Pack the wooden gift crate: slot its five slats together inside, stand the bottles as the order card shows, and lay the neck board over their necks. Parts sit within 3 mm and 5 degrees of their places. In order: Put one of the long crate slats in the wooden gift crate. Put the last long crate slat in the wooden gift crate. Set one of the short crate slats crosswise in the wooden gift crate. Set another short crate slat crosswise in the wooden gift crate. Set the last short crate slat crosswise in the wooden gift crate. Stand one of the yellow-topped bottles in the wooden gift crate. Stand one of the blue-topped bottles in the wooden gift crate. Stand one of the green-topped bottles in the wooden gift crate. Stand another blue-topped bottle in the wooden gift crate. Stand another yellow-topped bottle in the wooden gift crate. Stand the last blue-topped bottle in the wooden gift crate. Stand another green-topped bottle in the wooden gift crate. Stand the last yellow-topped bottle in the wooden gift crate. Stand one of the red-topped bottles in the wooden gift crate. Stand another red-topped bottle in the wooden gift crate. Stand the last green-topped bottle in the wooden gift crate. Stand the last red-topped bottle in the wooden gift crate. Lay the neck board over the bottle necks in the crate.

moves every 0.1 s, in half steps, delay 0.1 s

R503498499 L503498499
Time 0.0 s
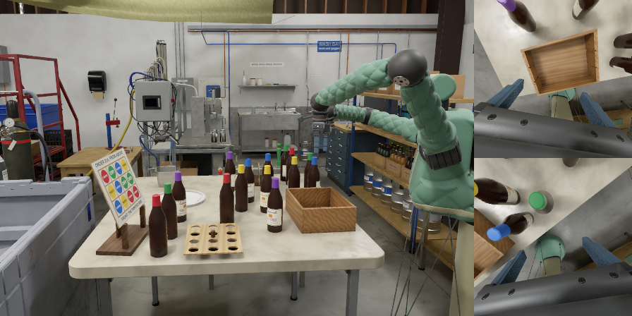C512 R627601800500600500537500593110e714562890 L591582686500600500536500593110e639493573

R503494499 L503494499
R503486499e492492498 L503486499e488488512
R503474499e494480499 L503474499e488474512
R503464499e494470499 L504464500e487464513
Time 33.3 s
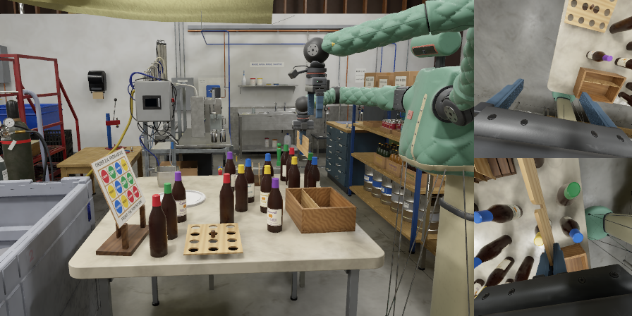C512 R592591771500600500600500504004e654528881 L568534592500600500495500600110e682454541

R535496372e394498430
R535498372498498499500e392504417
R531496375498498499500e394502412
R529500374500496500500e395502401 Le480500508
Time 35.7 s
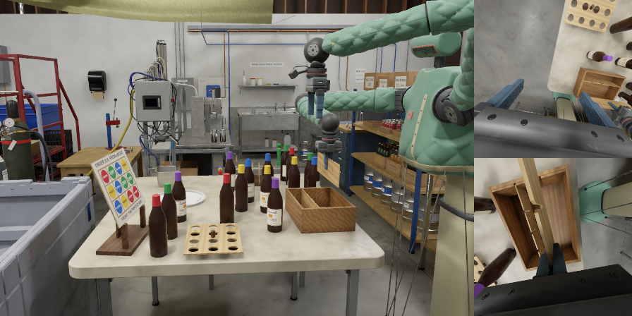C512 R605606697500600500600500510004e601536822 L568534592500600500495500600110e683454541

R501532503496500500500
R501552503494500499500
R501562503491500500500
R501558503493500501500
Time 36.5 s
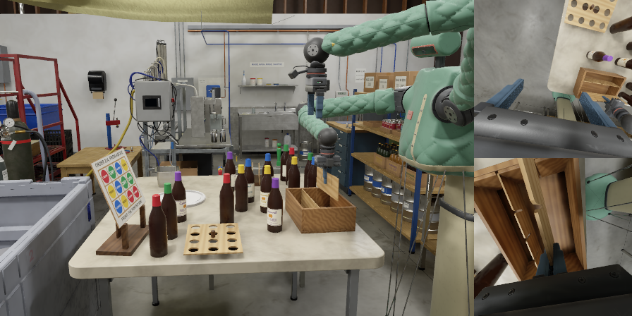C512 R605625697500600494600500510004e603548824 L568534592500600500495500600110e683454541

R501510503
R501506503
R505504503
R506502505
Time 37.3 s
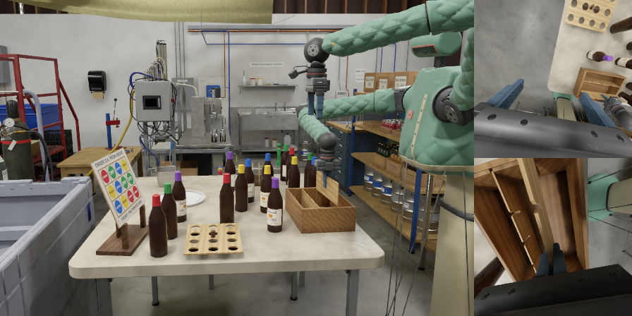C512 R605629698500600495600500510004e604550825 L568534592500600500495500600110e683454541

R500512504
R501512503
R504510504
R505510503500500500500
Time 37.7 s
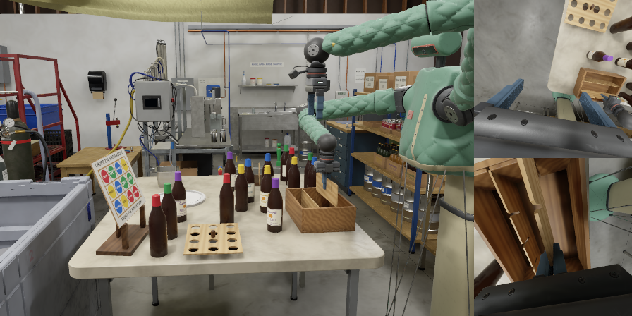C512 R605631698500600494600500510004e604552825 L568535592500600500495500600110e683454541

R504514497506500501500
R502512496
hold
hold
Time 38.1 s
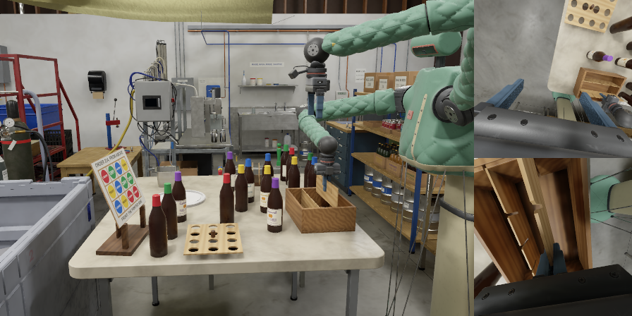C512 R605633698500600497600500510004e603552823 L568535592500600500495500600110e683454541

R504500502502502501500
hold
hold
R503524499503500499500
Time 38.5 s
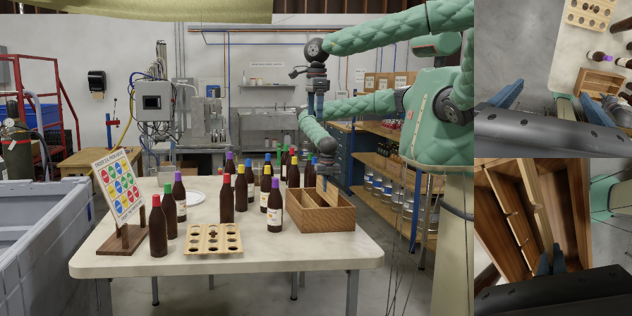C512 R605633698500600497600501509004e603552823 L568534592500600500495500600110e683454541

R504550497504500500500
R504568497
R503572499e501538485
R502566501e501534485
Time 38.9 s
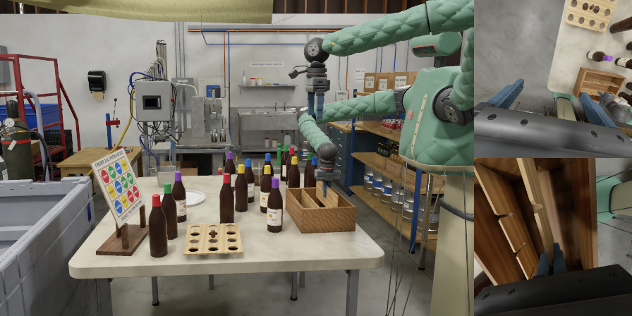C512 R605646697500600498600500509004e603559820 L568535592500600500495500600110e683454541

R502554501e501530485
R502536501
R502524501
hold
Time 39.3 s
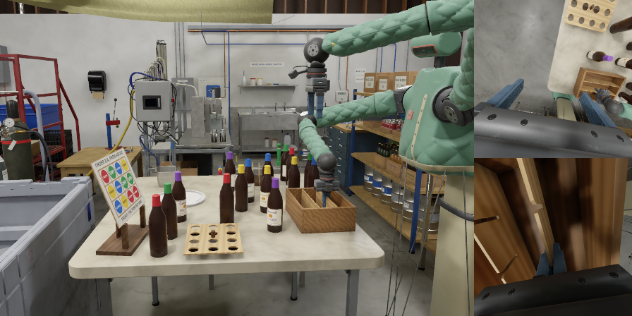C512 R605654697500600498600500509004e604563819 L568534592500600500495500600110e683454541

R502506501
hold
hold
R501498503500500500500
hold
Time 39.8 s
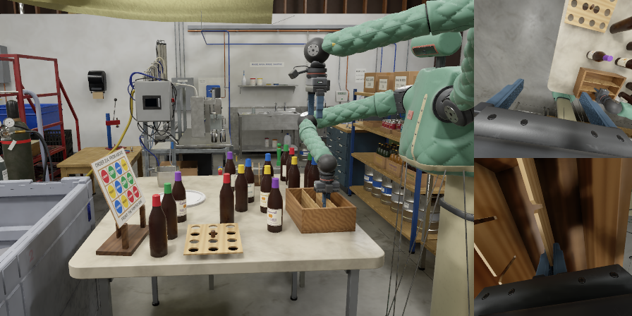C512 R605654697500600499600500510004e604563819 L568535592500600500495500600110e683454541

hold
hold
R503496504
hold
hold
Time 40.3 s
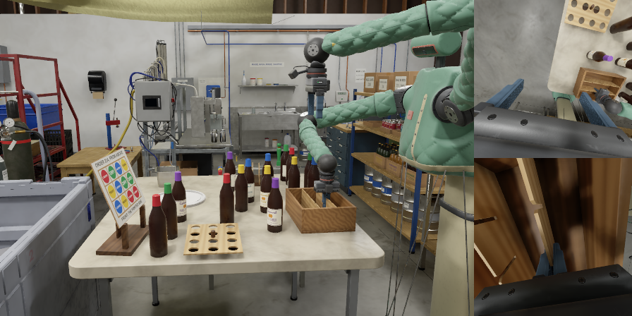C512 R605654697500600499600500509004e604563819 L568534592500600500495500600110e683454541

hold
R502498501500500500520
hold
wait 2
R503494504
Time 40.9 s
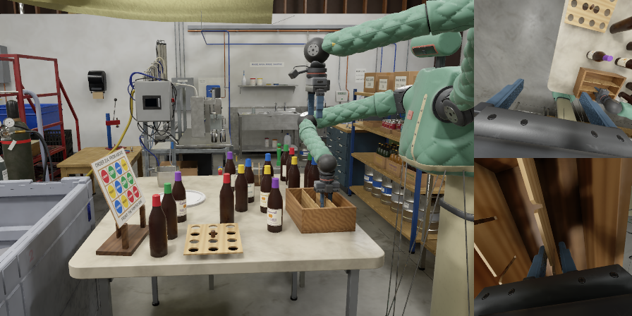C512 R605654697500600499600500509024e604563819 L568534592500600500495500600110e683454541

R504482502
R502462501
R502428501
R503398504
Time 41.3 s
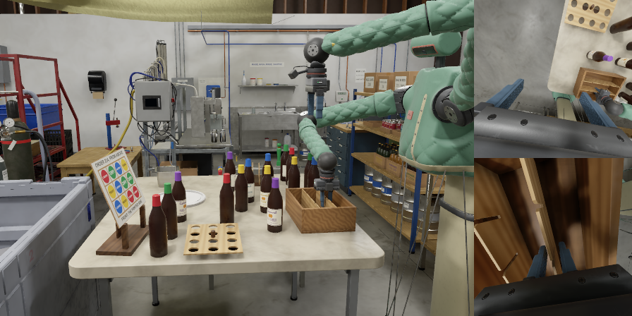C512 R605648697500600499600500509024e603559820 L567535592500600500495500600110e683454541

R500384509e492436512
R496382521e497430523
R485388544
R476392566500502500500
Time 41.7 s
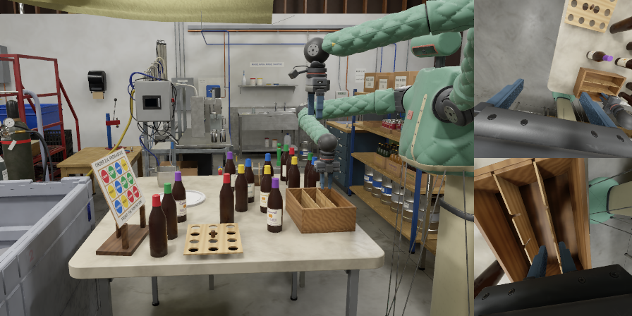C512 R604624700500600499600500509024e604544827 L568535592500600500495500600110e683454541

R471402581
R468412587500502500500
R464420596e551454577
R462436604502502501500e556460577 Le479502507
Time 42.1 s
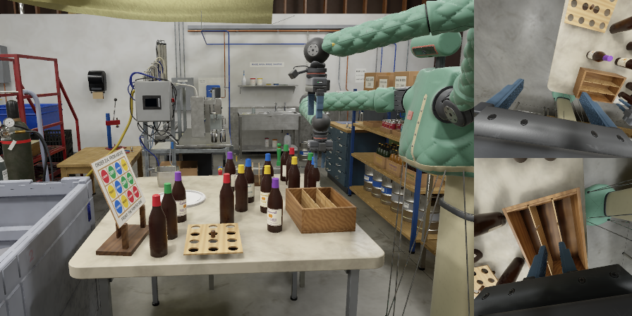C512 R595601721500600498600501508024e615532846 L568534592500600500495500600110e683454541

R458462607e559476574
R456482616501504498500
R453488617
R454496620
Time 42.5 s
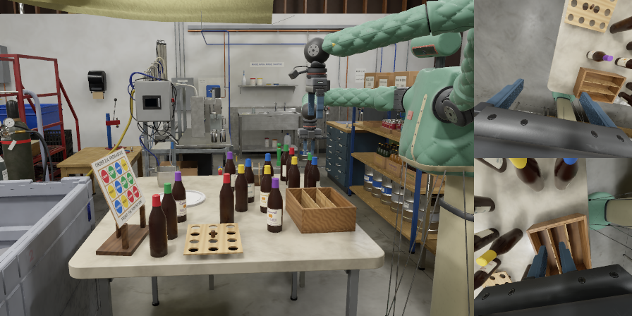C512 R587596741500600499600500506024e630529863 L568534592500600500495500600110e683455541

R454500620502502501500e561502557
R457500619502504501500e558500549
R456498616e554500540
R454496616500502500500e548502535
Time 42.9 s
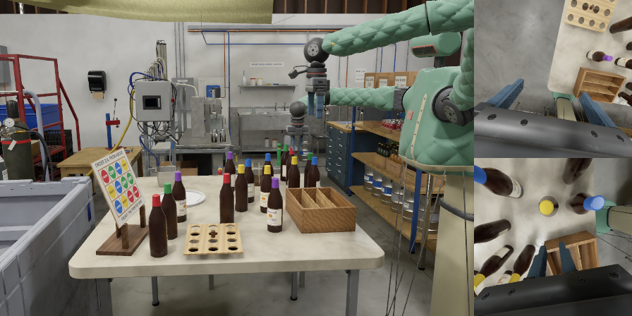C512 R575596770500600499600500504024e645529876 L568534592500600500495500600110e683454541

R453496617502502501500e544500528
R457498615502504501500e536502522
R456498616e533502519
R456498616e526502515
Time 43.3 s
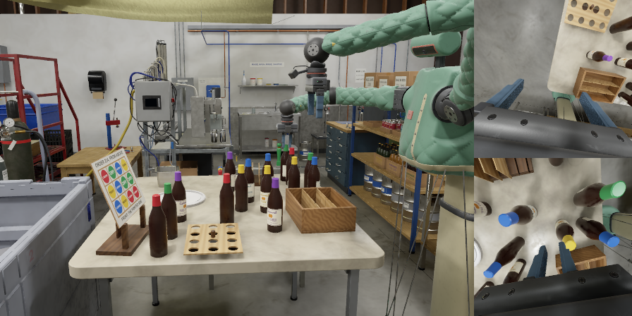C512 R565596793500600499600500502024e657529883 L568534592500600500495500600110e683455541

R454500616502502501500e519504512
R455506614502504501500e511506505
R456518612e504508502
R457528610502502501500e496508498
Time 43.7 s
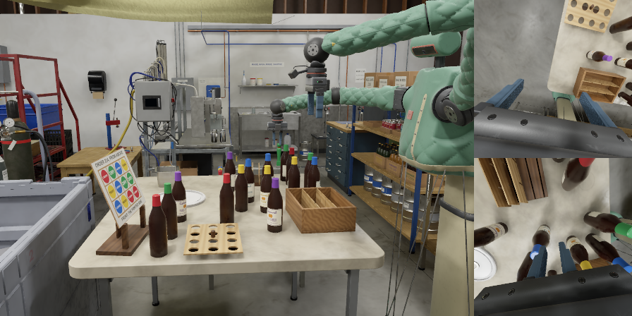C512 R555598819500600499600500500024e663529886 L568534592500600500495500600110e683455541

R457538608
R456546606501502503500
R459554605502504501500
R459552600
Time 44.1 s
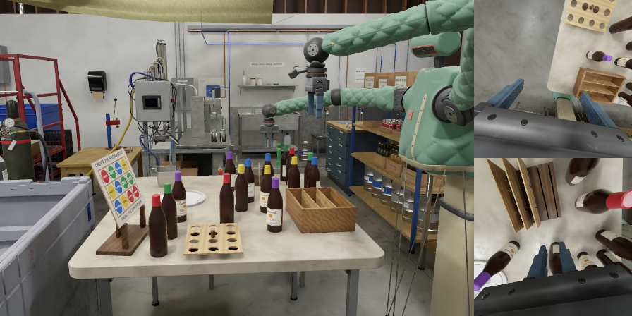C512 R544609846500600499600500498024e663532886 L568534592500600500495500600110e683455541

R461544597502502501500
R463534589501502503500e463512480
R473524567
R484512537
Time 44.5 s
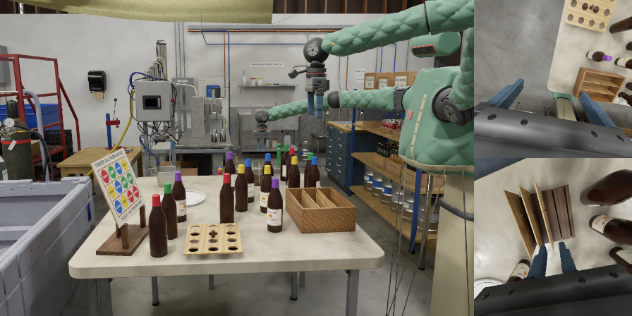C512 R536617864500600499600500497024e660535884 L567534593500600500495500600110e683454541

R496504513
R500496500
hold
hold
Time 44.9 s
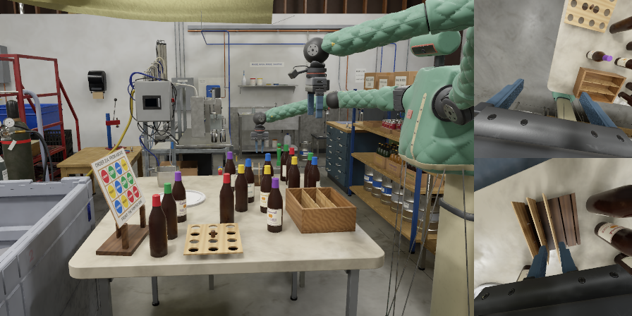C512 R535618868500600500600500497024e659535884 L568534592500600500495500600110e683454541

hold
hold
R502494496
R503494495
hold
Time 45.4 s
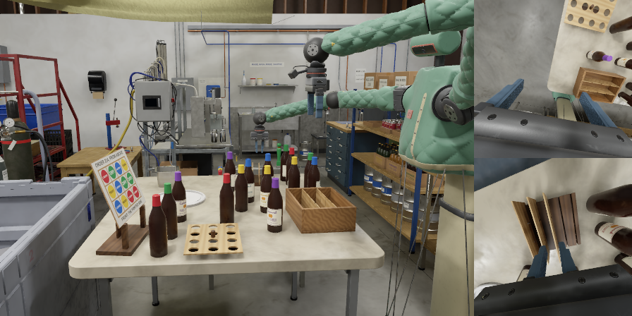C512 R534618867500600500600500497024e659535884 L567534592500600500495500600110e683454541

hold
R504498497
R504518497
R502544496
R501568498500502500500
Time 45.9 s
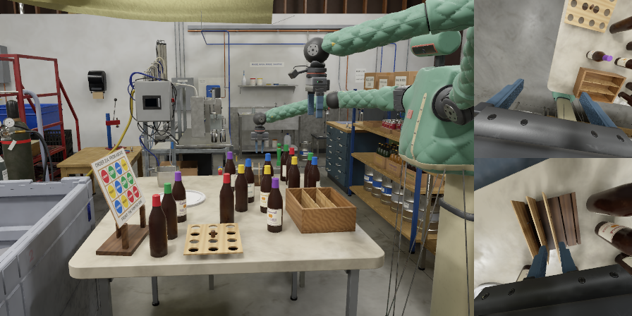C512 R535622867500600500600500497024e658537883 L568534592500600500495500600110e683454541

R503584499
R502590496500500500500
R502586496
R504570497
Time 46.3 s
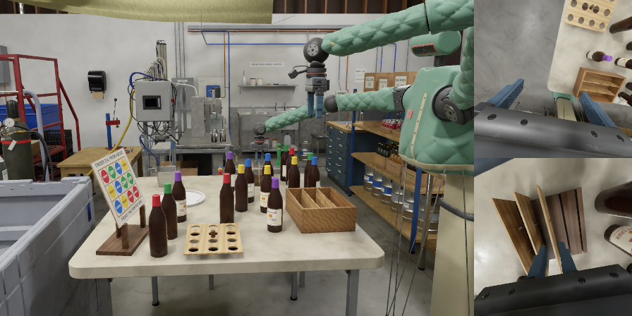C512 R534641867500600500600500496024e654544880 L567534592500600500495500600110e682454541

R505556498e465524476
R504538497e469518478
R503528499
R504514497
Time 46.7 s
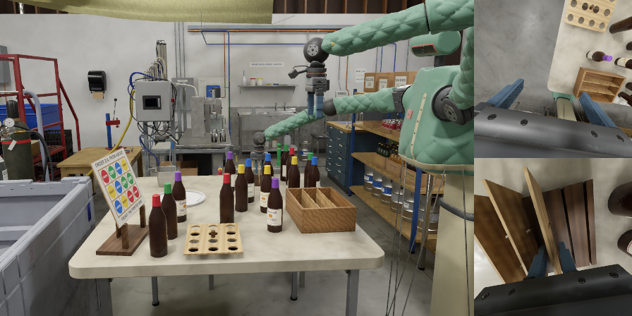C512 R534654867500600500600500496024e652547878 L568534592500600500495500600110e683454541

hold
hold
R503494499500500500476
R503496499
hold
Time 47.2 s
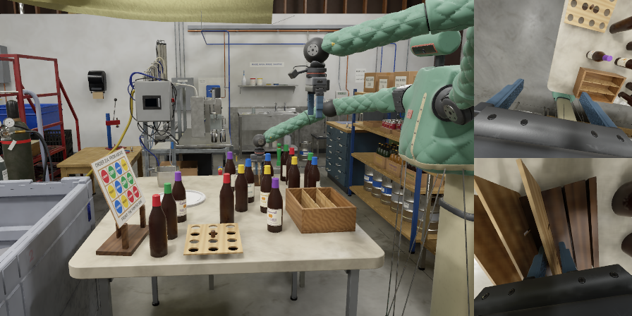C512 R535654867500600500600500496008e651548878 L568534592500600500495500600110e683454541

hold
hold
hold
R504478497
R504454497
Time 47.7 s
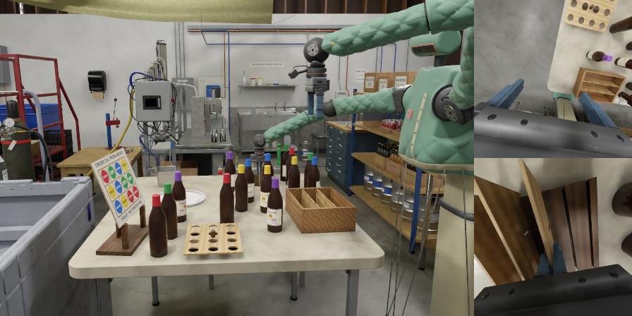C512 R535654867500600500600500497004e652547878 L568534592500600500495500600110e683454541

R503418499
R504392497
R505376489500498500500
R508376479501496498500
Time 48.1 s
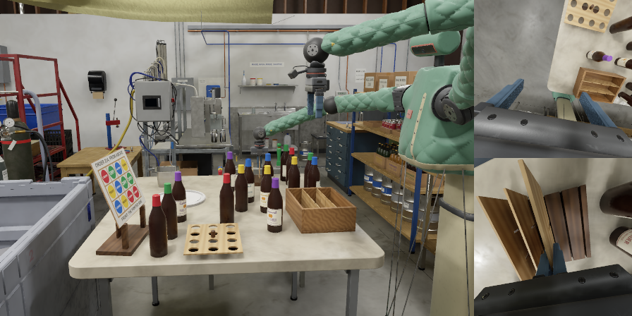C512 R535633866500600500600500497004e657540882 L568534592500600500495500600110e683454541

R514384458501490498500e501466503
R520392436500484500500e501468503
R526398421500480500500e497472501
R529402410498478499500
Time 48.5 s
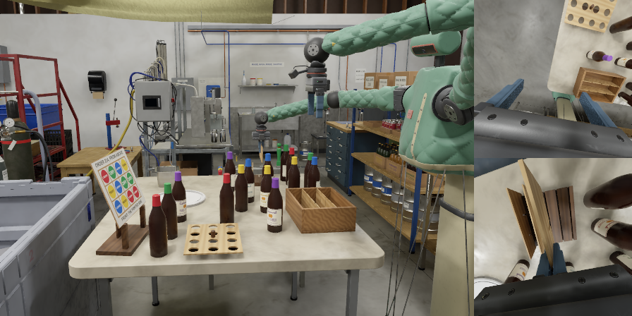C512 R538612857499600500600501506004e661532885 L568534592500600500495500600110e683454541

R534410405498476499500
R534420401500476500500
R537440389501472498500
R539462381499470497500
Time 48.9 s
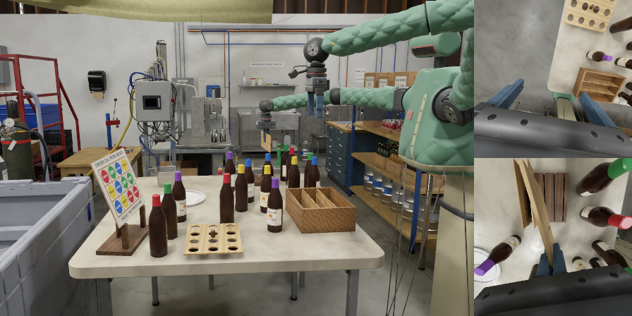C512 R545594836499600500597501524004e662528886 L568534592500600500495500600110e683455541

R541482377498468499500e462496481
R541494377498468499500e459492475
R542498376500470500500
R542498376500470500500
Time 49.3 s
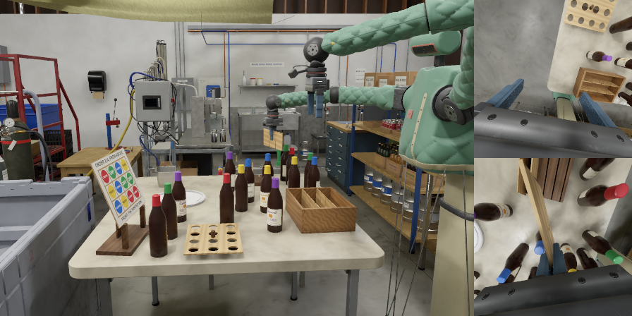C512 R553591810500600500589500546004e656527883 L567534592500600500495500600110e682454541

R542496376498468499500
R541498377498468499500e439504461
R543498378500470500500e432498453
R543498378500470500500e429500449
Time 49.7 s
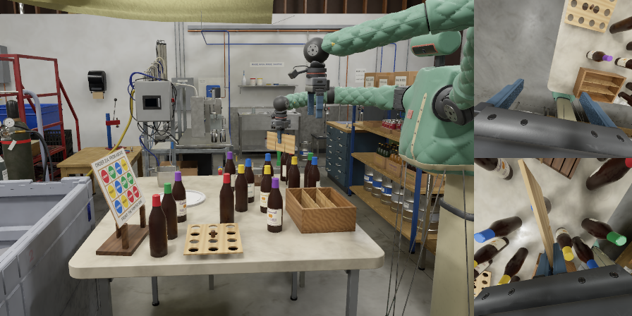C512 R563591780500600500574500568004e646527876 L568534592500600500495500600110e682454541

R542502376498468499500e426504443
R540506379498468499500e424508438
R542512380500470500500e424510433
R543518381500470500500e423514426
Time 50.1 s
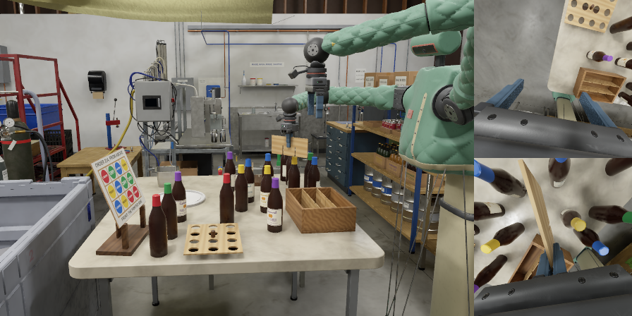C512 R572593753500600501555499583004e631528864 L568534592500600500495500600110e682454541

R542526384498470499500e424518420
R541532382498468499500e424522415
R538538387498470499500e429528413
R540542388500472500500e430528407
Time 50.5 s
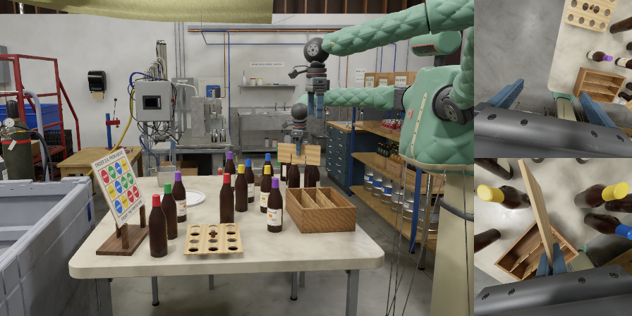C512 R580600727501600500534499594004e616532847 L568535592500600500495500600110e682453541

R539540390499472502500
R541542386498470499500
R540534388498470499500
R542534384500470500500
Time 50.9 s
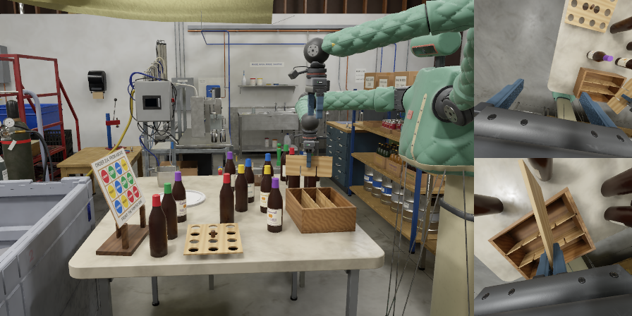C512 R587609705501600501516499599004e603538826 L567534591500600500495500600110e683454541

R540526388499472502500e452520389
R535518402497474501500
R528510429498480499500
R519506458500488500500
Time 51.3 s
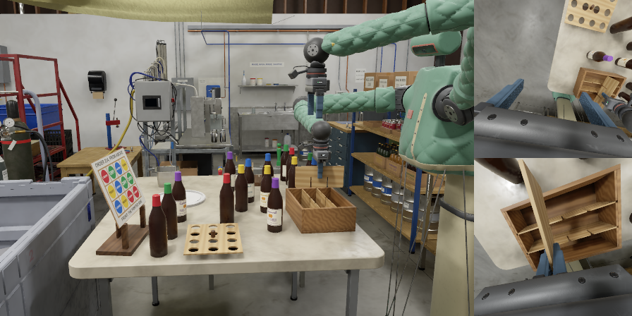C512 R596615680501600501494499600004e595541804 L568535591500600500495500600110e683453541

R509500482
R504498497498498499500
hold
hold
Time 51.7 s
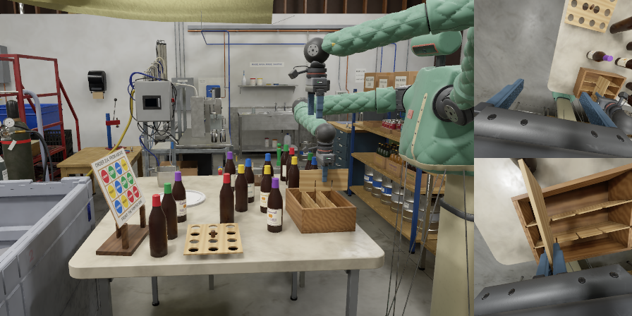C512 R597615677501600500491500600004e594542802 L568534592500600500495500600110e682453541

R504496502
hold
R504496502
R504498504
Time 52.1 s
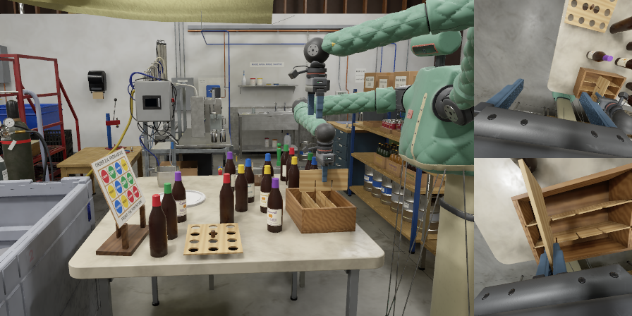C512 R597615677501600500491500600004e594541802 L568535592500600500495500600110e683453541

hold
R504496506
hold
hold
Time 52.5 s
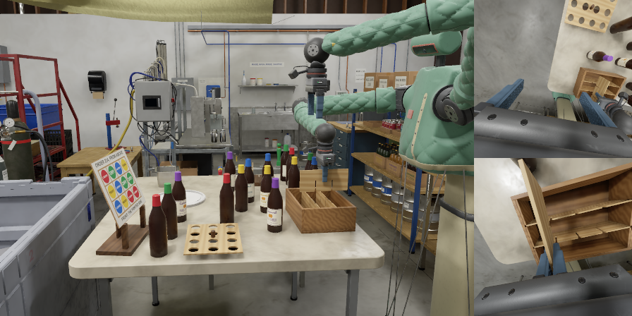C512 R597615677501600500491500600004e594541802 L568534592500600500495500600110e683453541

R503516504501500494500
R504534506502500487500
R502538505501500489500
R500532504
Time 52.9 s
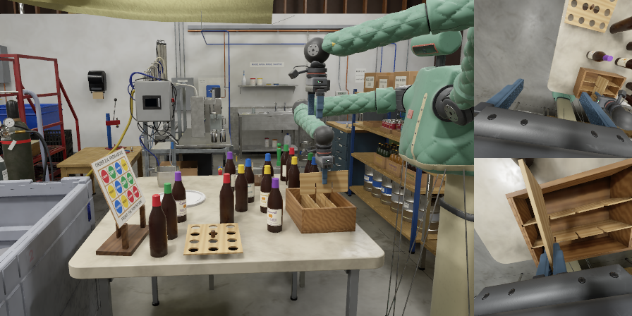C512 R597620678507600501491500600004e594546802 L568534592500600500495500600110e683453541

R503528504
R503520504
R504514502
R504510502
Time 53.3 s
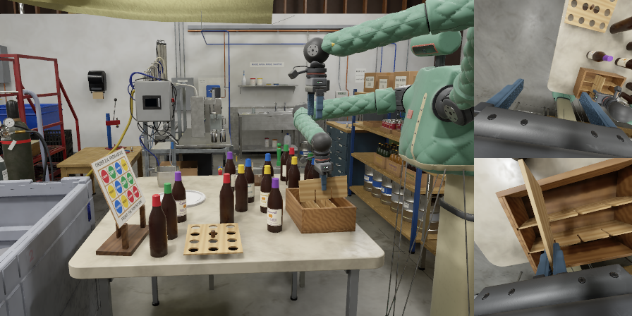C512 R597626678508600501491500600004e595549802 L568534592500600500495500600110e683453541

R497508501
R493506501
R496506503
R498506504
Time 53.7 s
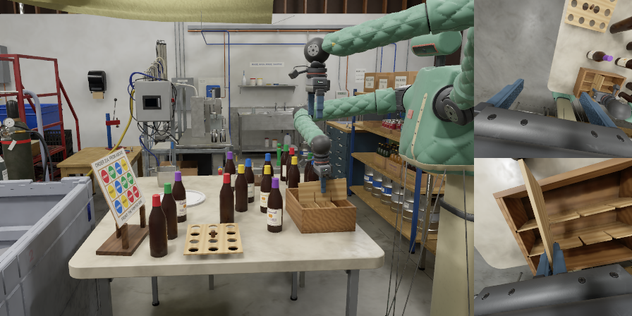C512 R596629678508600501491500600004e595550802 L568534592500600500495500600110e683453541

R499510502
R499512502499500502500
R504514502499500506500
R507514504499500511500
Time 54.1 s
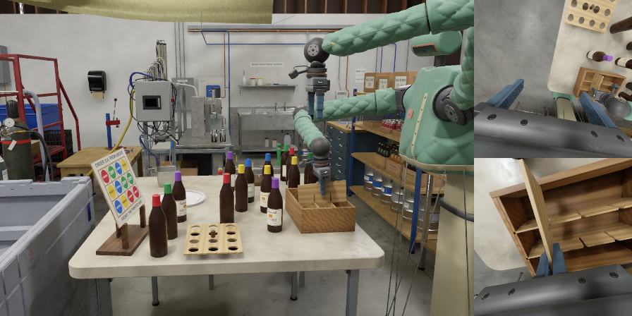C512 R596631678507600501491500600004e595552801 L568534592500600500495500600110e682453541

R508510502
hold
R505498503
hold
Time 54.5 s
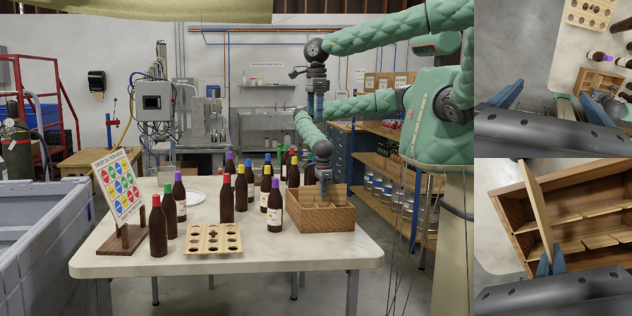C512 R597633678503600500491500600004e595552801 L567535592500600500495500600110e682453541

R505500503
R505522503499500502500
R507546504500500504500
R507564504
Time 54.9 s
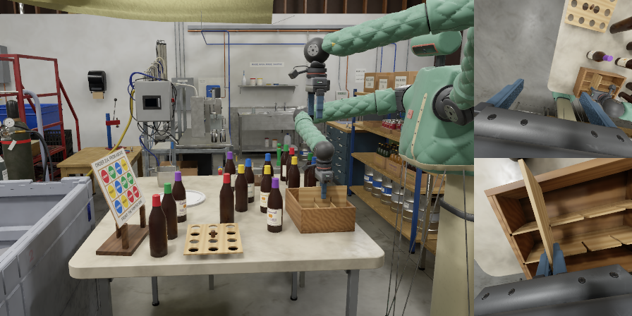C512 R597640678500600500491500600004e596554801 L568534592500600500495500600110e683453541

R505572503
R505566503
R504554504
R505536503
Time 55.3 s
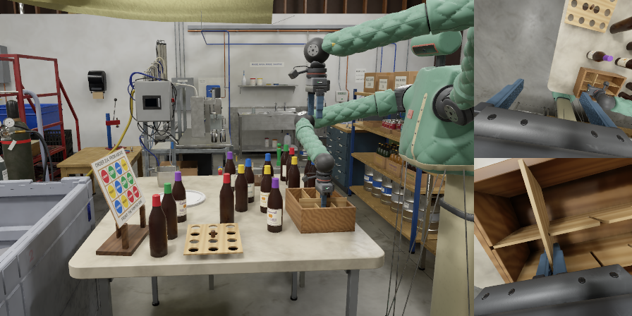C512 R597652678500600500491500600004e597562800 L567535592500600500495500600110e682453541

R505522503
R505512503
hold
hold
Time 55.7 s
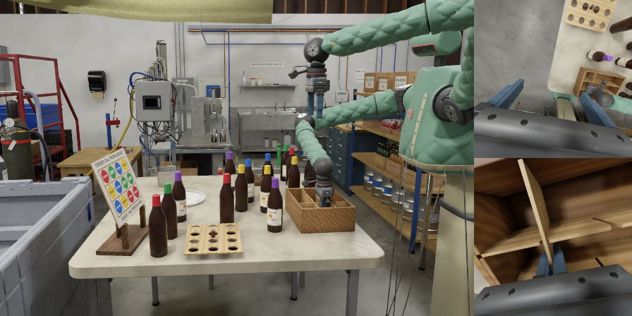C512 R597654678501600500491500600004e597563799 L568534592500600500495500600110e683453541

hold
R501498503
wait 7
R504496502500500500520
hold
hold
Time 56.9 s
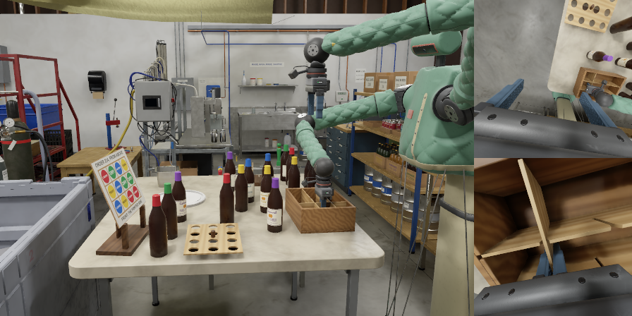C512 R597654678501600500491500600011e597563799 L568534592500600500495500600110e683453541

R501498503
hold
R504488502
R505472503
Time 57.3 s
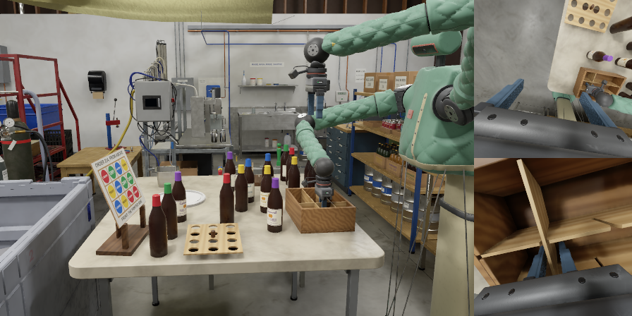C512 R597653678501600500491500600024e597563799 L568534592500600500495500600110e683453541

R504440502
R504408502
R501386507
R498380517500504500500
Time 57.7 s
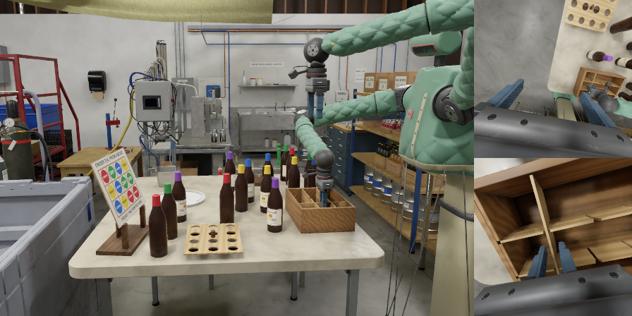C512 R597639678500600500491500600024e596553802 L567534592500600500495500600110e683453541

R490382538500510500500
R481388560500514500500
R473396578500518500500
R470406588501522498500
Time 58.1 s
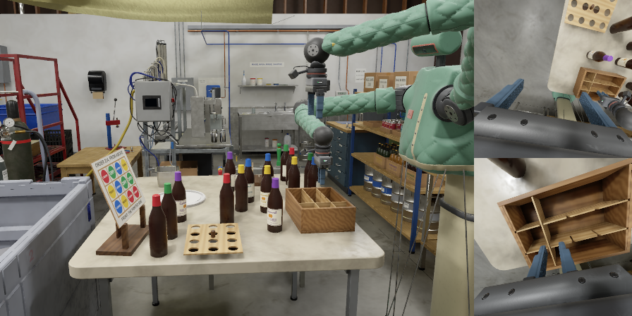C512 R594614688500600500499500600024e598540816 L568534592500600500495500600110e682453541

R468418596501524498500e533452581
R465432603500526500500
R460452612500530500500
R458478616500530500500
